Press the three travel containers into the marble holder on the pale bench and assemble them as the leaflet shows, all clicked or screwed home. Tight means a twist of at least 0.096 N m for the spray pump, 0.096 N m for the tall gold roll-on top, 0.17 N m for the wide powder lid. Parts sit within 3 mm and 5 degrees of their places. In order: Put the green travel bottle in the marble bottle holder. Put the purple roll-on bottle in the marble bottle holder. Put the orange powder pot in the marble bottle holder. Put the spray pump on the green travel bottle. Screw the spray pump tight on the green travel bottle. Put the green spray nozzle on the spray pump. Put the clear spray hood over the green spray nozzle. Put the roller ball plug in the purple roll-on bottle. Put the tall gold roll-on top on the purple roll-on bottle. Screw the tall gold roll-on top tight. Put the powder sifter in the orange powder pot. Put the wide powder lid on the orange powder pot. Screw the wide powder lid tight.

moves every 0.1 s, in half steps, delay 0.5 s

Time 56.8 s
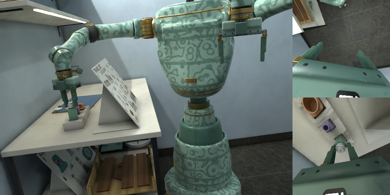C516 R409570484500600500597500477036e428493551 L573532432500600500591500459110e643481453

R500500502500392500500
R500500500500392500500
R502498500500392500500
R502498500500394500500
R500498502500394500500
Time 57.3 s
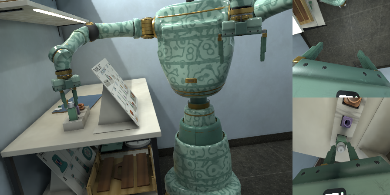C516 R409569484500600500576500565036e428492550 L573532432500600500591500459110e643481453

R500500502500392500500
R500500502500392500500
R500498500500392500500
R500498500500392500500e502488494
R500498500500394498500
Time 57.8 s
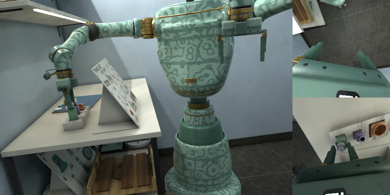C516 R409569484500600500486500599036e428491550 L573532432500600500591500459110e643481453

R500498500500394498500
R502500502500392500500
R500500502500392500500
R500498502500392500500
R502498500500392500500
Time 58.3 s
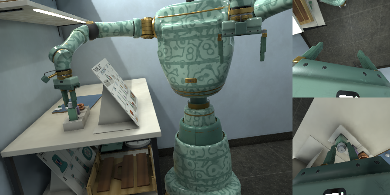C516 R409569484500600500408500540036e429490550 L573532432500600500591500459110e643481453

R500498500500394498500
R500498500500394498500
R500500500500392500500
R500500500500392500500
R502498502500392498500
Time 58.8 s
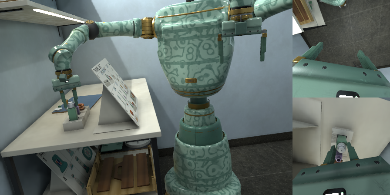C516 R409569484500600500418500443036e429489549 L573532432500600500591500459110e643481453

R502498502500396498500
R500498500500416500500
R500498500500438500500
R500498500500466500500
R500500502500486500464
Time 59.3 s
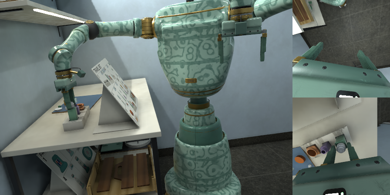C516 R409569484500600500505500400036e429489549 L573532432500600500591500459110e643481453

R500500502500498500500
hold
R502498500500504500500
R502498500500508500500
R502498500500530500500
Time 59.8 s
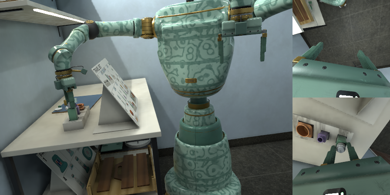C516 R409569484500600500560500420036e429489549 L573532432500600500591500459110e643481453

R502500500500556500500
R502500500500580500500
R502500500500598500500
R502500500500606502500
R502500500500608502500
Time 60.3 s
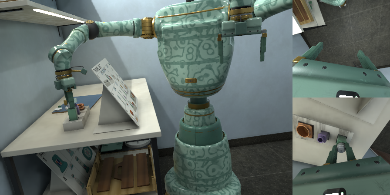C516 R408569484500600500556500417026e429489549 L573532432500600500591500459110e643481453

R502500500500608500500
R502500500500608500500
R502500500500608500500
R502500500500608500500
R502500502500608502500
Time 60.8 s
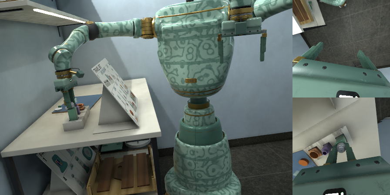C516 R408569484500600500475500403026e429490550 L573532432500600500591500459110e643481453

R502500502500608502500
R502500500500608500500
R502500500500606500500
R502500500502608502500
R502500500502608500500
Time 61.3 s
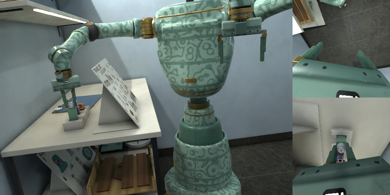C516 R408570484500600500402500480026e428492550 L573532432500600500591500459110e643481453

R502500500500608500500e500500500
R502500500500608502500
R502500500502606500500
R502500500502606500500
R504500500500608500500
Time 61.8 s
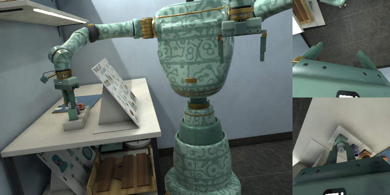C516 R408570484500600500425500566026e428493551 L573532432500600500591500459110e643481453

R502498500500608500500
R502498500502608500500
R502498500500608500500
R502498500500608500500e500498498
R502498500500604500500
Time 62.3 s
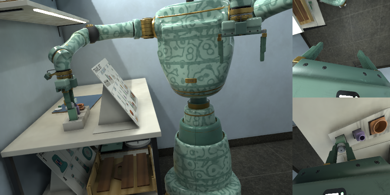C516 R408570484500600500516500599026e428494551 L573532432500600500591500459110e643481453

R502498500500588500500
R502498500500570500500
R502498500500540500500
hold
hold
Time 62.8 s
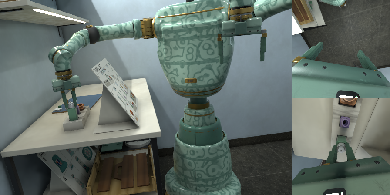C516 R408570484500600500592500538026e428495552 L573532432500600500591500459110e643482453

R502498500500498500510
R502498500500492500500
R502498500500474500500
R500500500500456500500
R500500502500436500500
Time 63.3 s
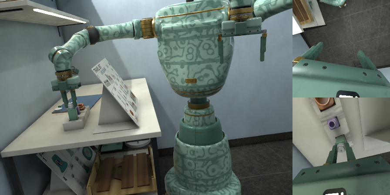C516 R408570484500600500600500497026e428496552 L573532432500600500591500459110e643481453

R500500502500420500500
R500498502500414500500
R500498500500416500500
R500500500500432500500
R500500500500452500500
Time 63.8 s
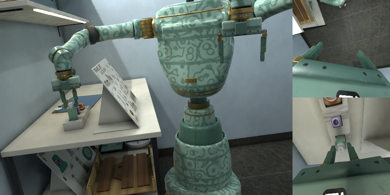C516 R409570484500600500598500521036e428495552 L573532432500600500591500459110e643482453

R500498500500472500500
R500498502500488500464
R502498502500498500500
R500498500500502500500
R500498500500504500500
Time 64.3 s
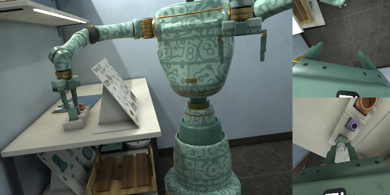C516 R409570484500600500557500582036e428495551 L573532432500600500591500459110e643482453

R502498500500508500500
R502498502500530500500
R500498502500556500500
R500500502500580500500
R502500502500594500500e500498498
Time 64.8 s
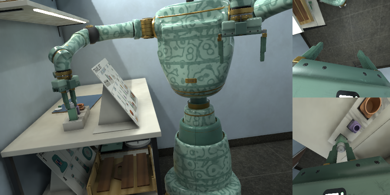C516 R409570484500600500553500585026e428495551 L573532432500600500591500459110e643482453

R502500502500588500500
R502500502502574500500
R502498502500554500500
R502498502500538500500
R502498502500520500500
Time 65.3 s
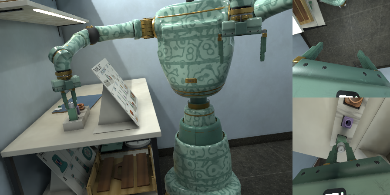C516 R408570484500600500586500550026e428496552 L573532432500600500591500459110e643481453

R502498502500508500500
hold
hold
R502498502500500500517
hold
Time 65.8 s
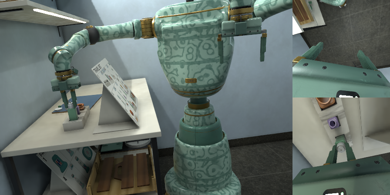C516 R408570484500600500600500499026e428496552 L573532432500600500591500459110e643481453

hold
hold
hold
hold
R502472500
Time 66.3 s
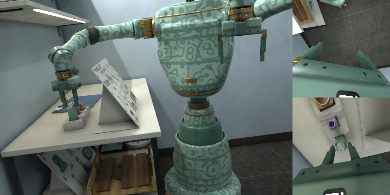C516 R409570484500600500600500497043e428496552 L573532432500600500591500459110e643481453

R500446504
R498432530502494500500
R493430562504490500500
R482446593506488500500
R473466614506486499500
R462482621506482499500
R454490621508482501487
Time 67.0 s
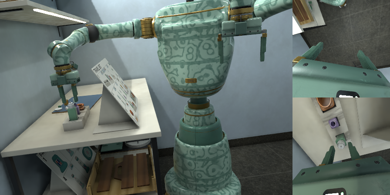C516 R408563485500600500600500498043e428493553 L573532432500600500591500459110e643481453

R446496618508482501500
R440502615508480501500
R433508611508480501500
R425514606508480501500
R419522600508480503500
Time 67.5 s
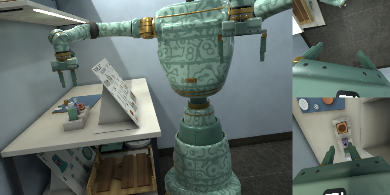C516 R401552512499600504599501511043e425489576 L573532432500600500591500459110e643481453

R416534591508480503500
R415552581508482503500
R420568568508482505500
R436586547506484504500
R455594530504486504500
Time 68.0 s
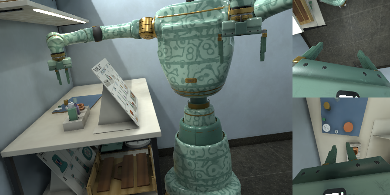C516 R383554541497600509596500529030e428494594 L573532432500600500591500459110e643481453

R475580516504490504500
R489554507502494504500
R496528502
R498508502500498502500
hold
